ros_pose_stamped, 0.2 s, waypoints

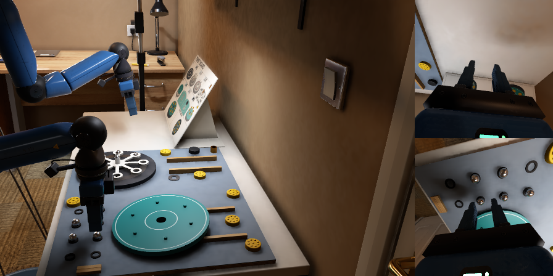R 374 -269 838, 0 1 -100, -1 100 1, 34. L 464 386 886, 20 0 -98, 0 100 0, 40. Base. Camera 474 -1076 1388, 18 90 -39, 98 -18 4
right_pose: {position: {x: 0.3739, y: -0.2692, z: 0.8383}, orientation: {x: 0.004, y: -1.000, z: -0.007, w: 0.001}}
right_gripper: {position: 0.0341}
left_pose: {position: {x: 0.4639, y: 0.3856, z: 0.8857}, orientation: {x: -0.001, y: 0.995, z: 0.002, w: 0.100}}
left_gripper: {position: 0.0403}
base: {forward: 0.0000, left: 0.0000, turn_left: 0.000}

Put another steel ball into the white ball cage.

right_pose: {position: {x: 0.3749, y: -0.2767, z: 0.8299}, orientation: {x: 0.004, y: -1.000, z: -0.003, w: 0.001}}
left_pose: {position: {x: 0.4639, y: 0.3858, z: 0.8856}, orientation: {x: -0.001, y: 0.995, z: 0.002, w: 0.100}}
